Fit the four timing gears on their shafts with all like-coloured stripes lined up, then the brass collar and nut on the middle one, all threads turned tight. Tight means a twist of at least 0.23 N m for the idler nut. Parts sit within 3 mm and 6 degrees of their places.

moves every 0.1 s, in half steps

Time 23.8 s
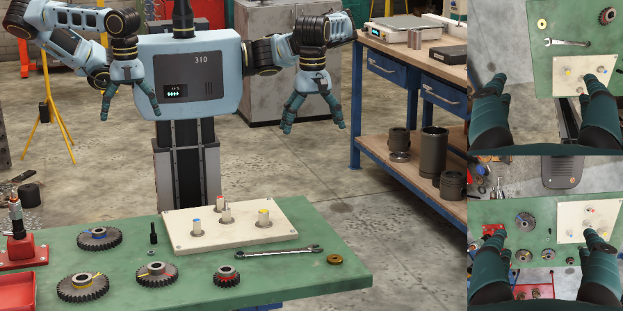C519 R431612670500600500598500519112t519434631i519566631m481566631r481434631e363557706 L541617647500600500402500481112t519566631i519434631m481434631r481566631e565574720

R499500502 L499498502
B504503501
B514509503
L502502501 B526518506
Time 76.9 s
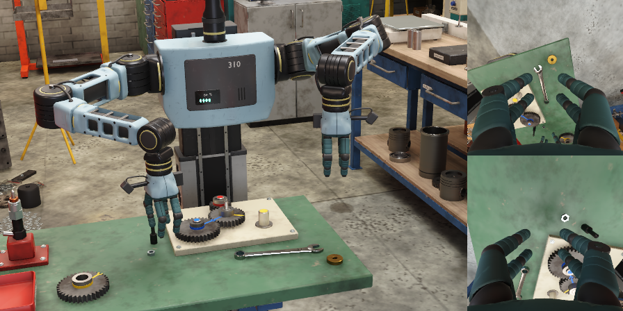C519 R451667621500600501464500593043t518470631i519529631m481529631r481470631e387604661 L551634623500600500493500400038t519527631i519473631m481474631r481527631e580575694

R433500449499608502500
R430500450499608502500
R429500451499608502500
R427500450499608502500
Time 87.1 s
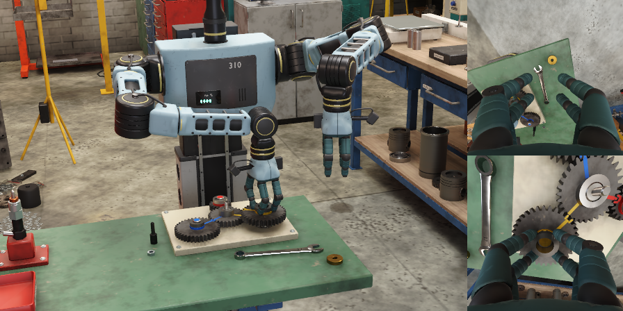C519 R512673658500600500457500590022t519481630i519519630m481517630r481482630e436608650 L552634623500600500493500400038t519527631i519473631m481474631r481527631e580576694

R497506501
R497506501
R497508501500502500500
R497508501
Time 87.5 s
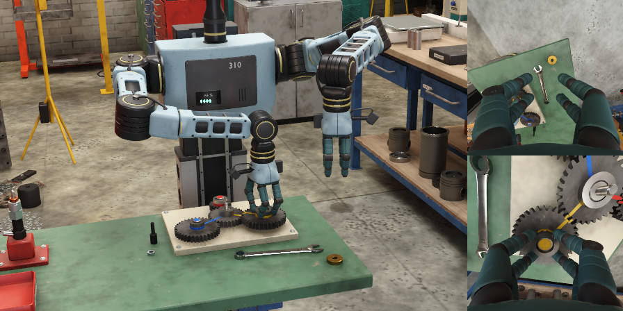C519 R512676658500600500457500590022t519481630i519519630m481517630r481482630e436609650 L552634623500600500493500400038t519527631i519473631m481474631r481527631e580576694

R497508501
R497506501
R497502501
hold
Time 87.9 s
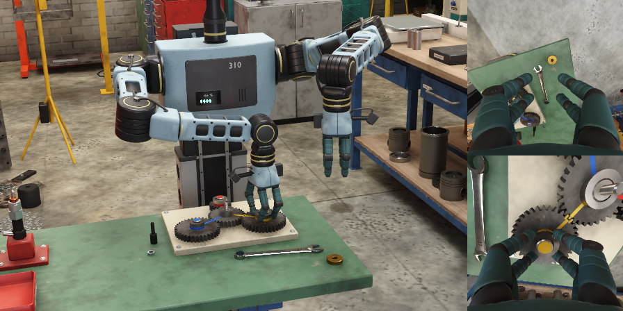C519 R512678658500600500458500591021t519481629i519519630m481517630r481482630e437610650 L552634623500600500493500400038t519527631i519473631m481474631r481527631e580576694

hold
R497500501t500513495i500478490m500479491r500521491
Rt500505498i500491497m500492497r500508497
Rt500499500i500501500m500501500r500499500
Rt500497500i500503500m500503500r500497500
Rt500495500i500504500m500504500r500495500
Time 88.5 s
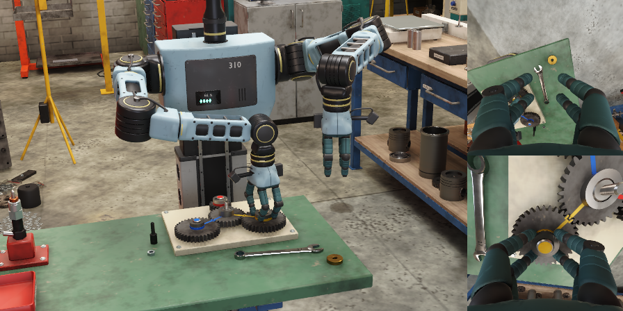C519 R512678658500600500458500591025t519480630i519521630m481519630r481481630e437610650 L552634623500600500493500400038t519527631i519473631m481474631r481527631e580576694

Rt499491501i500508501m500509501r500491501
Ri500509501m500510501r500489501
Rr500492501
Rm500504500
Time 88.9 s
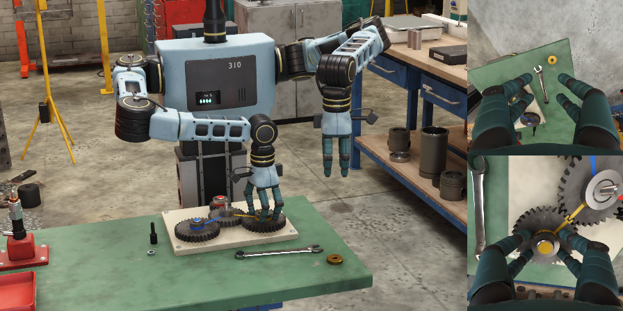C519 R511678658500600500458500591042t519471631i519529631m481529631r481471631e437610650 L551634623500600500493500400038t519527631i519473631m481474631r481527631e580576694

Ri500503500m500501500r500496500
hold
Ri500502500
Rr500498501
Ri500501500r500499501
Rt500502500i500496500m500496500r500503500
Rt500506499i500490498m500490498r500510498
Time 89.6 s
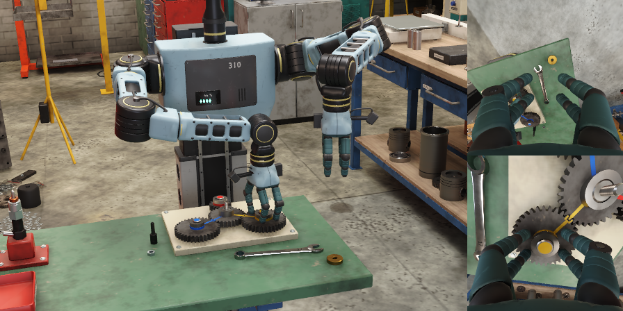C519 R511678658500600500458500591045t518471631i519532631m481530631r481468631e436610650 L551634623500600500493500400038t519527631i519473631m481474631r481527631e580576694

Rt500500501i500498500m500500501r500502500
R497490501i500501500m500503500 L497506501m500499500r500501500
R495470501t500496501m500505501 L498522496500504500500
R488446497 L498546492500512500500
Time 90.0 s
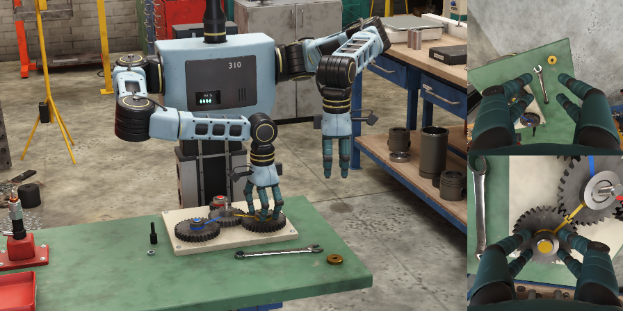C519 R511677658500600500458500591040t518472631i519528631m481528631r481472631e436610650 L551635623500600500493500400038t519527631i519473631m481473631r481527631e580576694

R473422491 L497568489500522500500
R451406485 L497590485498532499500
R424400476 L497608482498542499500
R401404468 L496622479498550499500
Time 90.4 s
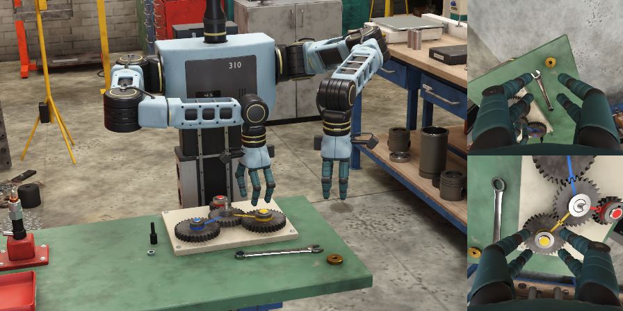C519 R505662656500600500458500591043t518470631i519529631m481529631r481471631e428603649 L551649620500600500477500403037t519527631i519473631m481473631r481527631e579583690

R382412461 L496626479500552500500
R369424458 L495622481498548499500
R363434457 L497608485498540499500
R361438456 L497590489498530499500
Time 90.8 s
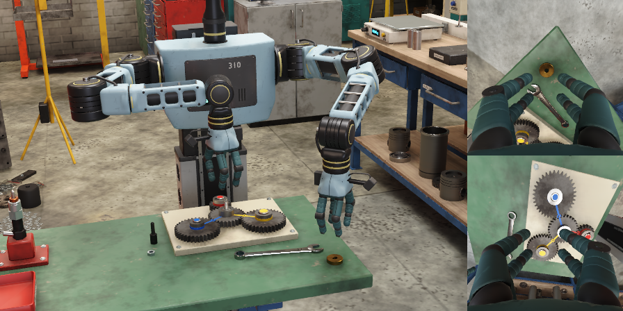C519 R485649649501600500458501591043t518470631i519529631m481529631r481471631e408598651 L551670616500600501451501413037t519527631i519473631m481473631r481527631e576594686

R360440455 L499568495
R366444456 L499546497
R375448460 L500526500
R392454467e424490551
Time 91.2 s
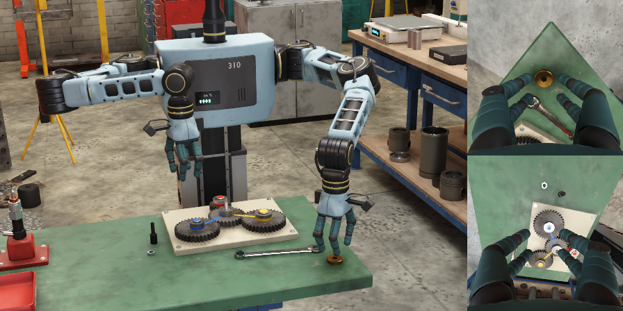C519 R462640641501600500458501591043t518470631i519529631m481529631r481471631e389596660 L551679615500600501445501417037t519527631i519473631m481473631r481527631e573600684

R412462472e443486543 L501502503
R437474482e464490530
hold
R486494496
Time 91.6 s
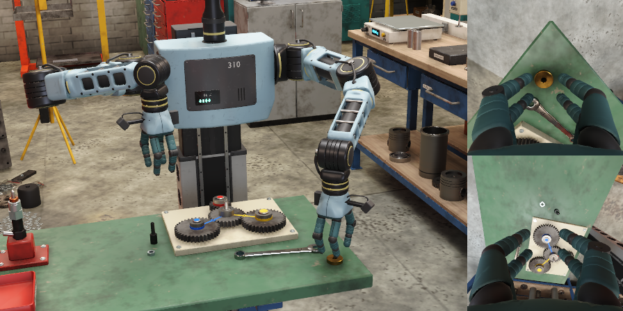C519 R450635637500600500458500591043t518470631i519529631m481529631r481471631e381594666 L551680615500600500445500417037t519527631i519473631m481473631r481527631e573600684

R497496501500500500500
R499498502
hold
hold
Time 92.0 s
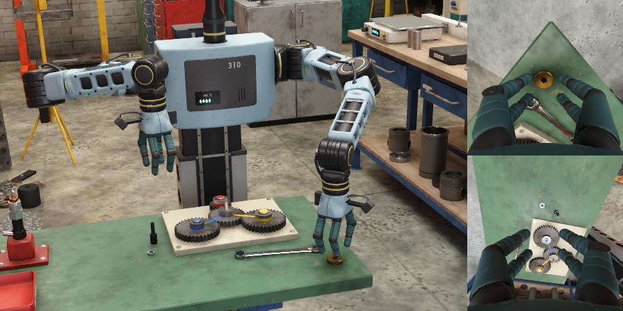C519 R450634637500600500458500591043t518470631i519529631m481529631r481471631e380594667 L551680615500600500445500417037t519527631i519473631m481473631r481527631e573600684

hold
R503500502
hold
hold
hold
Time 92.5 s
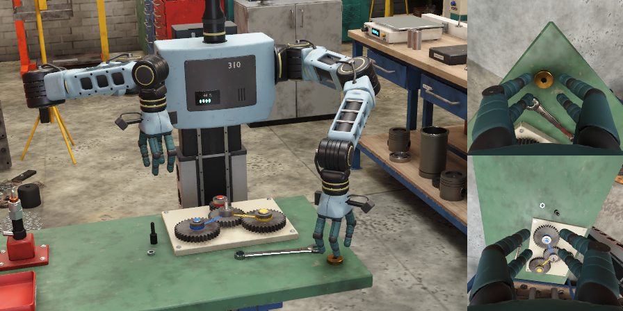C519 R450635637500600500458500591043t518470631i519529631m481529631r481471631e381594666 L551680615500600500445500417037t519527631i519473631m481473631r481527631e573600684

hold
L501500503
L501506503
L502510504
L502512504
L502514504
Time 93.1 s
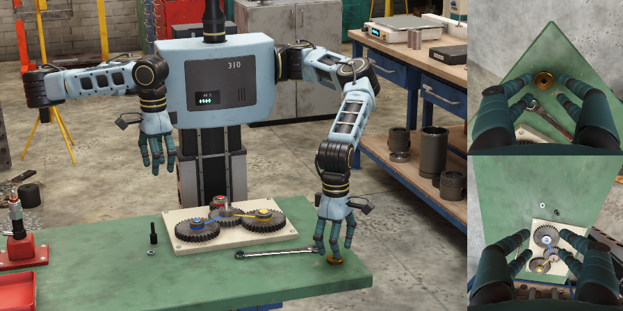C519 R450635637500600500458500591043t518470631i519529631m481529631r481471631e381594666 L551681615500600500445500417037t519527631i519473631m481473631r481527631e573601684

L502514504
L501514505
L500514504
L500514504
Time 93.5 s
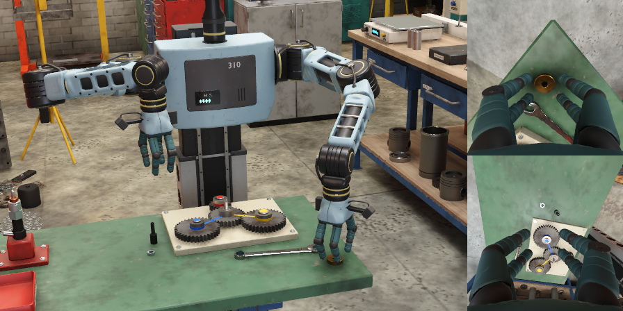C519 R450635637500600500458500591043t518470631i519529631m481529631r481471631e381594666 L551684615500600500445500417037t519527631i519473631m481473631r481527631e573602684

L501514503
L501512503
L501512503
L501514503
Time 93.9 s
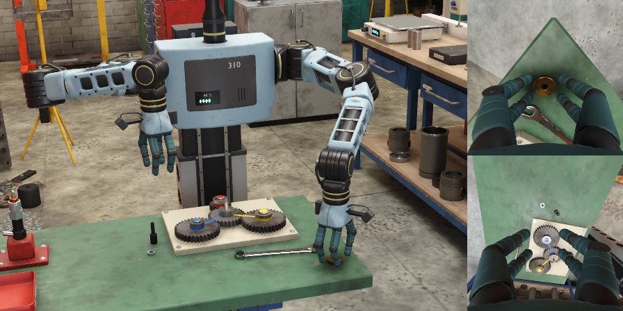C519 R450635637500600500458500591043t518470631i519529631m481529631r481471631e381594666 L551686615500600500445500417037t519527631i519473631m481473631r481527631e573603684

L501514503
L501512503
hold
L501498503t500501500
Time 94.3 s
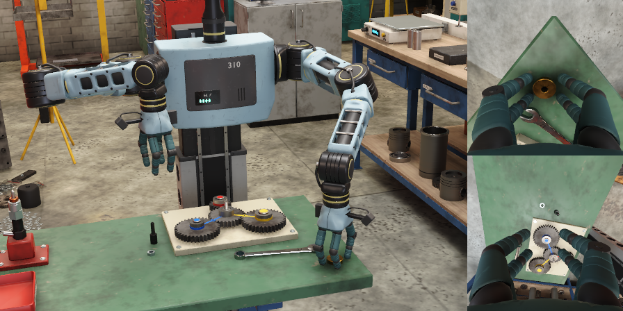C519 R450635637500600500458500591043t518470631i519529631m481529631r481471631e381594666 L551687615500600500445500417037t519526631i519473631m481473631r481527631e572604684

hold
L501498503
hold
hold
hold
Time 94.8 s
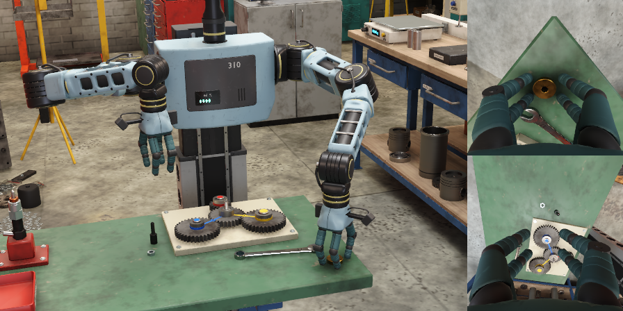C519 R450635637500600500458500591043t518470631i519529631m481529631r481471631e381594666 L551687615500600500445500417038t519527631i519473631m481473631r481527631e572604684

Lt500489500i500511500m500511500r500489500
Lt500488500i500512500m500512500r500488500
L501498503500502500500t500491500i500509500m500509500r500491500
Lt500495498i500509497m500509497r500491497
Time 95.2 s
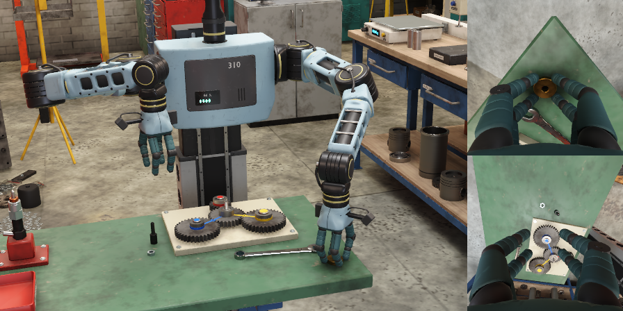C519 R450635637500600500458500591043t518470631i519529631m481529631r481471631e381594666 L551687615500600500444500417018t519517631i519483631m481482631r481518632e572604684

Lt500492496i500514494m500515494r500485494
Lt500488494i500519491m500520491r500480491
Li500517492m500518492
Lt500490496i500516493
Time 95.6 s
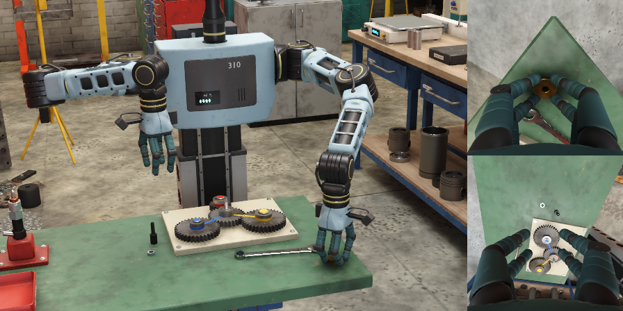C519 R450635637500600500458500591043t518470631i519529631m481529631r481471631e381594666 L551687615500600500444500417012t519514629i519486630m481485630r481516630e572604684

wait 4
L500498504
hold
hold
hold
L497482505
L491462511
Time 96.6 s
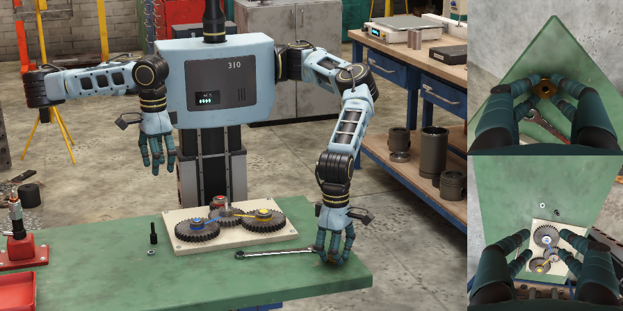C519 R450635637500600500458500591043t518470631i519529631m481529631r481471631e381594666 L551687615500600500444500417012t519514629i519486630m481485630r481516630e573604684

L471444525
L451436541
L427436562
L407442575
